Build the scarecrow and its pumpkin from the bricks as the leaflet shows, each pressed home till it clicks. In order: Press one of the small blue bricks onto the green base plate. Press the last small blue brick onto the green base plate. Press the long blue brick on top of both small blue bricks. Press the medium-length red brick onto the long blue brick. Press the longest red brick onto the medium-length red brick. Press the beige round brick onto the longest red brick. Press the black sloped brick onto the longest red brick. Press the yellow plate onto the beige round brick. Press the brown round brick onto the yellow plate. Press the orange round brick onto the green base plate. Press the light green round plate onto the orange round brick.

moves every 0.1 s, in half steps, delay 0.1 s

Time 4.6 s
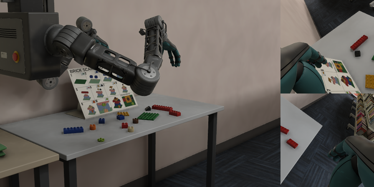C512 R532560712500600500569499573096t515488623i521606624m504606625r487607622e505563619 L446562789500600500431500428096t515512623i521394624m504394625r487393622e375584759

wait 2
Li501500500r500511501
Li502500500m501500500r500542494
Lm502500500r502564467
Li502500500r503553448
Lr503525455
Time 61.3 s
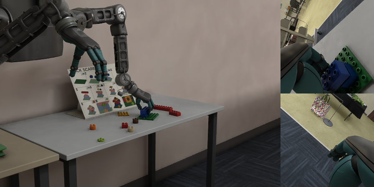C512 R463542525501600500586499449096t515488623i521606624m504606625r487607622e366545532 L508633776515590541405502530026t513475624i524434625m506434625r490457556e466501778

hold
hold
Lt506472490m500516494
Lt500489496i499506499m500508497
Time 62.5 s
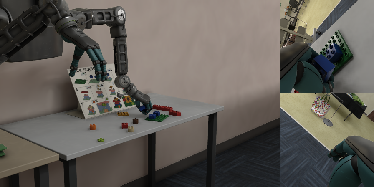C512 R463542525500600500586499449096t515488623i521606624m504606625r487607622e366545532 L507635775514591540405502530000t517457620i523446623m506446623r490457556e466503778

L499496504499496504500t501488496i499506498m499505498
L496492511498492509500t501487495i499507498
L496490519497486513500
L495488524498484517500m500505498
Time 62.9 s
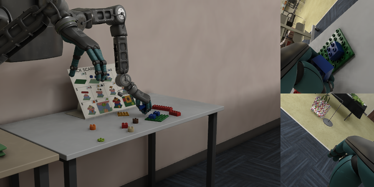C512 R463542525500600500586499449096t515488623i521606624m504606625r487607622e366545532 L506634777508591540403498526000t517457621i523447623m506446623r490457556e466501778

L495492526496482519500
L494496526496480519500
L494504526496482519500
L494510526496482519500
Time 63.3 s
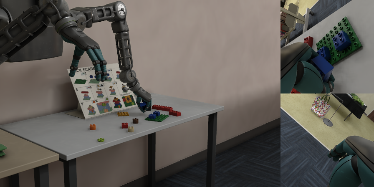C512 R463542525500600500586499449096t515488623i521606624m504606625r487607622e366545532 L504633782490592537402484512000t517457621i523447624m506447623r490457556e467497777

L495514524496484517500
L494516520497486515500
L495514515498490511500
L498510511500492508500t501489496i499506498
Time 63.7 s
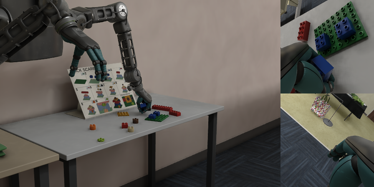C512 R463542525500600500586500449096t515488623i521606624m504606625r487607622e366545532 L502636787474591532404472501000t517457621i523447624m506447623r490457556e468498776

L499504506499496504500t500496498i500502499m500502499
Lt500501500i500499500m500499500
L500498500500500500500t500503500i500497500m500497500
Lt500504500i500495500m500495500
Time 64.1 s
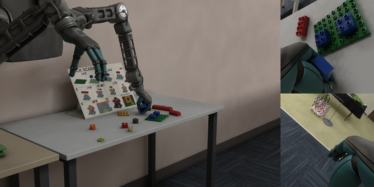C512 R463542525500600500586499449096t515488623i521606624m504606625r487607622e366545532 L502637788471591531405470499000t517459622i523446624m507446623r490457556e469499776

L500498500t499510502i500490501m500489501r500500503
Lt499511502i501491501r500501506
Lt499508502i501494501
Lt499507501i501494501m500495501r500501505
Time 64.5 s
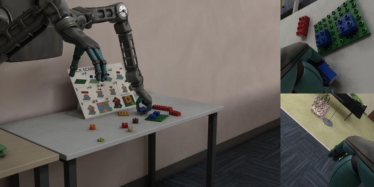C512 R463542525500600500586499449096t515488623i521606624m504606625r487607622e366545532 L502637788471590531405470499018t516469623i523437625m507436624r490458560e469498775

Lr500501504
L500498500r500502504
Li500496501
Lt500504500i500493500m500497500
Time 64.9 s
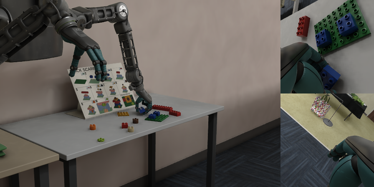C512 R463542525500600500586499449096t515488623i521606624m504606625r487607622e366545532 L502636788471590531405470499026t515474624i524433625m507432625r490459565e469498775

hold
L500500500i500493500
Li500494501
L500500500t500503500i500492501m500497500
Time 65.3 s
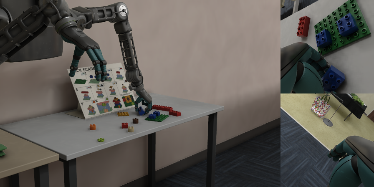C512 R463542525500600500586500449096t515488623i521606624m504606625r487607622e366545532 L502636788471590531405470499033t515477624i523429625m507429625r490460566e469498775

hold
L500500500t500505500i501490500m500495500
L500500500i501490500
L500500500i501491501
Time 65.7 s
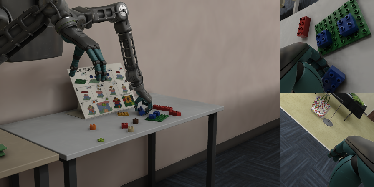C512 R463542525500600500586500449096t515488623i521606624m504606625r487607622e366545532 L502636788471591531405470499041t515481624i523425625m507425625r490460566e469498775

Li501492501
hold
Li501494501
L500500500
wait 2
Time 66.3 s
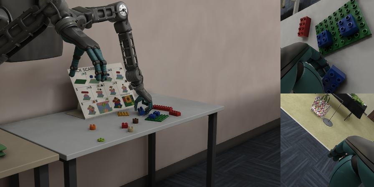C512 R463542525500600500586500449096t515488623i521606624m504606625r487607622e366545532 L502635788471591531405470499045t515483624i524422626m507424625r490460566e469497775

L502502500t500503501i501493500m500497500
L506502501
L510502500
L510498500t500501500
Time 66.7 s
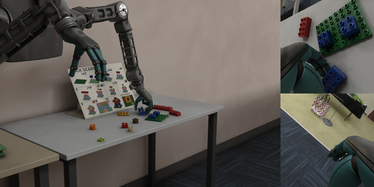C512 R463542525500600500586500449096t515488623i521606624m504606625r487607622e366545532 L503635788471591531405470499049t515485625i524420626m507422625r490460566e469497775

L506482501
L506464501500498500500
L526454496503488493500i500504500
L549458489506480488500i499505500
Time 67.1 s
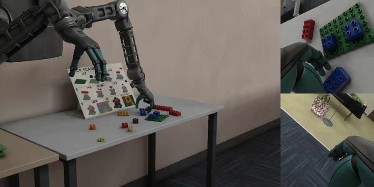C512 R463542525500600500586500449096t515488623i521606624m504606625r487607622e366545532 L505631788471591531405470499053t515486625i525415626m507421625r490460566e470493774

L568470483509474486500i499505500
L576484481511470483500e518516490
L580492480513468483500e512536499
L580496480513468483500e499552513
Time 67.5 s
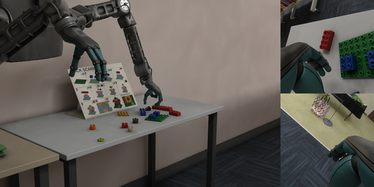C512 R463542525500600500586499449096t515488623i521606624m504606625r487607622e366545532 L518625785475592531404481479051t515486625i524420626m507421625r490460566e473491771

L579502478513470485500e487580523
L573506480513472487500
L554514486510476490500
L537518492508484492500
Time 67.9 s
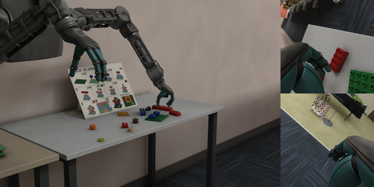C512 R463542525500600500586499449096t515488623i521606624m504606625r487607622e366545532 L535624781477591534410495456051t515486625i524420626m507421625r490460566e470508776

L520514496505492495500
hold
hold
hold
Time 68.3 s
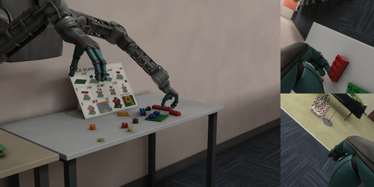C512 R463542525500600500586499449096t515488623i521606624m504606625r487607622e366545532 L540627780478591536415499448051t515486625i524420626m507421625r490460566e464525777

hold
L500500498e490518502
L502500498e475534506
Le466546505
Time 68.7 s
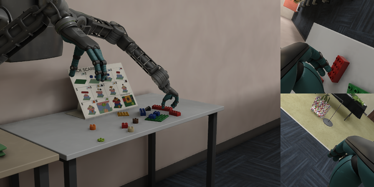C512 R463542525500600500586499449096t515488623i521606624m504606625r487607622e366545532 L540627780478591536414500449051t515486625i524420626m507421625r490460566e463526778

Le462556502
Le457562499
L500500500e457566493
Le458570485
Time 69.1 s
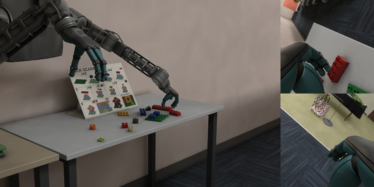C512 R463542525500600500586499449096t515488623i521606624m504606625r487607622e366545532 L540627780478591536414499448051t515486625i524420626m507421625r490460566e455537778

L502500498e460572476
L502500498e462572469
Le465570465
L502500500502500498500e470566458
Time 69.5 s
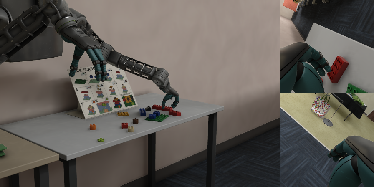C512 R463542525500600500586499449096t515488623i521606624m504606625r487607622e366545532 L540627780477591536414499448051t515486625i524420626m507421625r490460566e446553774

Le473564453
L502500500e478562446
Le483560440
Le488554437
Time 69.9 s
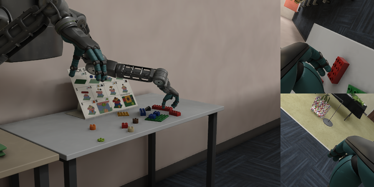C512 R463542525500600500586500449096t515488623i521606624m504606625r487607622e366545532 L540627780478591536415500448051t515486625i524420626m507421625r490460566e441567763

L500498500e491550432
Le496544429
Le499532441
hold
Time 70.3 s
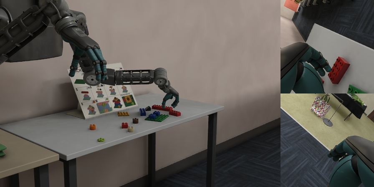C512 R463542525500600500586499449096t515488623i521606624m504606625r487607622e366545532 L540627780478591536415500448051t515486625i524420626m507421625r490460566e439578749

hold
L498500502500502500500t500499500i500502500m500501500
L483498508495506497500t500497500m500502500
L462496515490510494500t501488499i500506499m499506499r500500498
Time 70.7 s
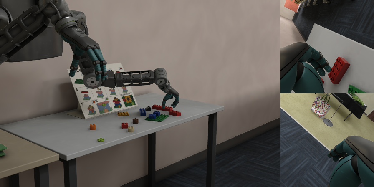C512 R463542525500600500586499449096t515488623i521606624m504606625r487607622e366545532 L540627780478591536414500449050t515486625i524420626m507421625r490460566e439580745

L441496521486518493500t500496500i500503500m500502500r501500500
L430496526482524492500t501489498i500507499m500506499r500499498
L427494531479524490500t500504500i500499500m500499500r500500501
L427494531477524491500r500500501
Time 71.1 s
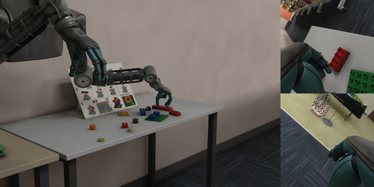C512 R463542525500600500586500449096t515488623i521606624m504606625r487607622e366545532 L529626784487595529408500460038t515478624i524426625m506425625r490460565e423579751

L427496531476526493500t499507501m500497501
L429498530476526495500
L433502529476524495500
L442506525478520495500
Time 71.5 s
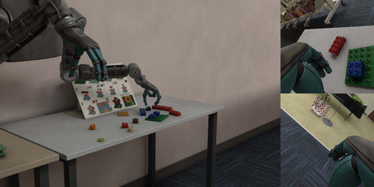C512 R463542525500600500586500449096t515488623i521606624m504606625r487607622e366545532 L513625790496599514402499478043t515482624i524424625m506424625r490460566e404572758

L457512518483516498500
L474516510487512499500
L489510505
hold
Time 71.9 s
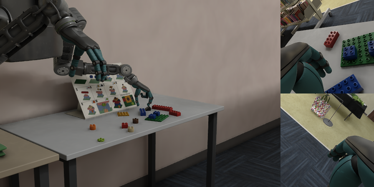C512 R463542525500600500586500449096t515488623i521606624m504606625r487607622e366545532 L504628794500600502400500491044t515483624i524424625m506424625r490460566e396565763

hold
hold
L500502500
L500502498
hold
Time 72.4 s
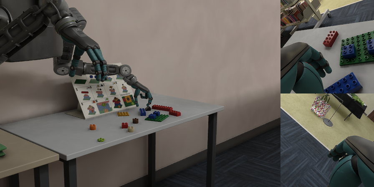C512 R463542525500600500586499449096t515488623i521606624m504606625r487607622e366545532 L503628794500600501400500491044t515483624i524424625m506424625r490460566e396565763

hold
hold
L500516500
L500532498
L500538498498502500500
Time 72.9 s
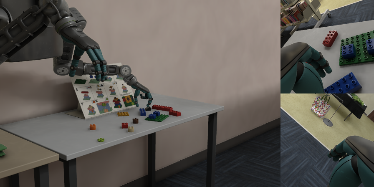C512 R463542525500600500586499449096t515488623i521606624m504606625r487607622e366545532 L503629794500600501400500491044t515483624i524424625m506424625r490460566e396565763

L498534500t500494500i500505500m500505500
L500522500500500500500
L500512500t500494500m500505500
L500506500t500495500i500505500m500505500
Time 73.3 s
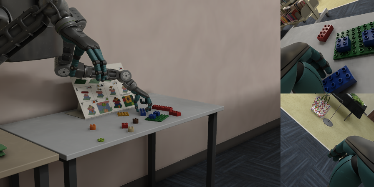C512 R463542525500600500586500449096t515488623i521606624m504606625r487607622e366545532 L503636794500600500400500492037t515479625i524428625m506427625r490460566e398567762

Lt500496500m500505500
Lt500496500i500505500m500505500
Lt500496499i500501500m500502499
Lt501487497i499505499m500505498r500500498
Lt502479493i499508497m499509496r500500497
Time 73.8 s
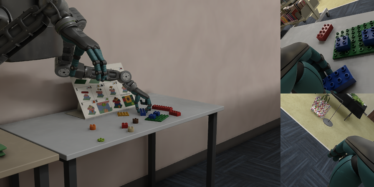C512 R463542525500600500586499449096t515488623i521606624m504606625r487607622e366545532 L503637794500600500400500492029t515476625i524432626m506432626r490460566e398567762

Lt502477493i499511497m499511496
Lt502477493i499512497m499512496r500500497
Lt502478493r500500497
hold
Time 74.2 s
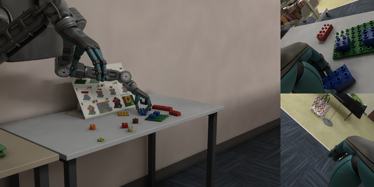C512 R463542525500600500586499449096t515488623i521606624m504606625r487607622e366545532 L503637794500600500400500492026t515473624i524432625m506432625r490460562e398567762

L500500502r500500497
hold
Lr500499497
hold
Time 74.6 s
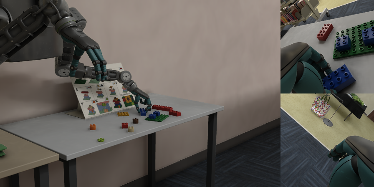C512 R463542525500600500586499449096t515488623i521606624m504606625r487607622e366545532 L503637794500600500400500492026t515473624i524432625m506432625r490460559e398567762

L500492498
L501478496500502500500r500499499
L509470486500510500500
L524466468500522500500
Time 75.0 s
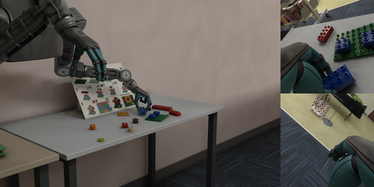C512 R463542525500600500586500449096t515488623i521606624m504606625r487607622e366545532 L503634793500600500400500493026t515473624i524432625m506432625r490458557e398567762

L533470456500528500500t501478493r500499499
L538474449500532500500
L539480444500534500500
L541482444500534500500
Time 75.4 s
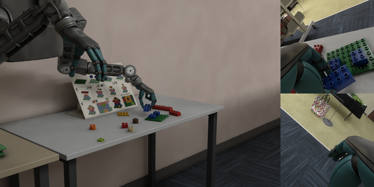C512 R463542525500600500586500449096t515488623i521606624m504606625r487607622e366545532 L511628783500600501401500515026t515473624i524432625m506432625r490457556e401564766

L539488446500530500500
L534496451500526500500
L523506464498522500500
L513514483498514500500
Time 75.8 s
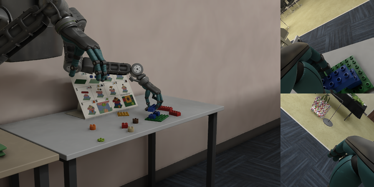C512 R463542525500600500586499449096t515488623i521606624m504606625r487607622e366545532 L519626772500600501407499537026t515473624i524432625m506432625r490457556e409563769

L505514495
hold
L500504500
hold
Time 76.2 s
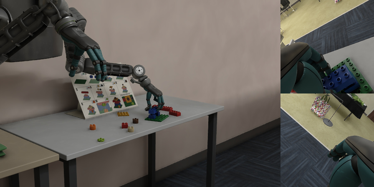C512 R463542525500600500586499449096t515488623i521606624m504606625r487607622e366545532 L520628771500600500409500540026t515473624i524432625m506432625r490457556e412564769

L500500500
L498500500500500498500
L498504500
L498506500500500498500
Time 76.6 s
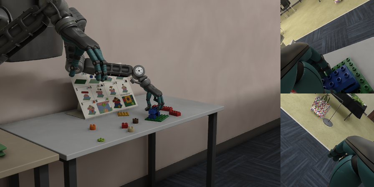C512 R463542525500600500586499449096t515488623i521606624m504606625r487607622e366545532 L519629771500600500409500540026t515473624i524432625m506432625r490457556e412564769

L500504500
L500504500
hold
L500502500
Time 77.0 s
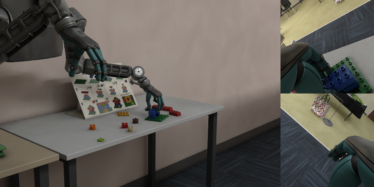C512 R463542525500600500586499449096t515488623i521606624m504606625r487607622e366545532 L519630771501600500409501540026t515473624i524432625m506432625r490457556e412564768

L500504500
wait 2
L498506500t503474492i498514496m500513495
L498510498t503471489i498516495m500515494
L498514498t503470489
L496516499
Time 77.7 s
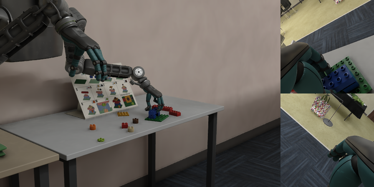C512 R463542525500600500586499449096t515488623i521606624m504606625r487607622e366545532 L520630771501600500409501540026t515473624i524433625m507433625r490457556e412564768

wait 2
L493518497
L493520497
L493520497
L493520495
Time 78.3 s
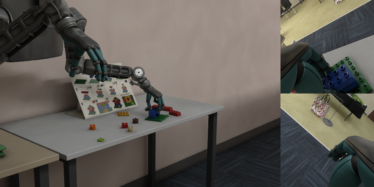C512 R463542525501600500586499449096t515488623i521606624m504606625r487607622e366545532 L520631771502600500409502540026t515473624i524433625m507433625r490457556e412565768

hold
hold
L496510499t503476493i498511497m499511497
L500504500t501492498i499504499m500504499
L500502502t500501500i500499500m500499500
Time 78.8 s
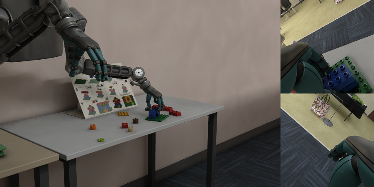C512 R463542525500600500586499449096t515488623i521606624m504606625r487607622e366545532 L520631771502600500409501541026t515474624i523433625m507433625r490457556e412565768

L500500502t500503500i501497500m500497500
L500490500t500504500i500495500m500495500
L500480500t501494499i500502500m499502500r500503510
L500474500502500502500t502481496i499509499m499509498r500502508
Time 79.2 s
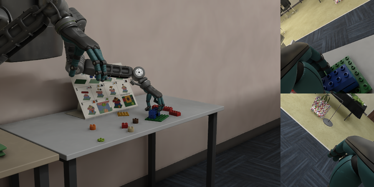C512 R463542525500600500586499449096t515488623i521606624m504606625r487607622e366545532 L520630771501600500409501540032t515477624i524430625m507430625r490457556e412564768

L500476500t503470491i499515497m499515496r500501504
L500484500t500499501i500504501m500504501r500500503
L500492500500500502500t499507503i501501501m500501502
Lt498511505i501500502m501500503
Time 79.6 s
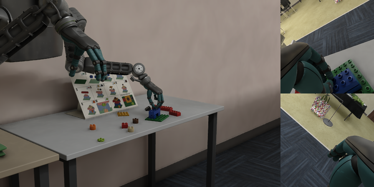C512 R463542525500600500586499449096t515488623i521606624m504606625r487607622e366545532 L520625771500600501409500540000t517455619i523441624m506441623r490459563e412563770

Lt499501501i500504500m500504500
Lt500497501i500505500m500505500r500500501
L500502500t501493499i499504499m500504499
L500502500t502483494i499508497m500508496r500499498
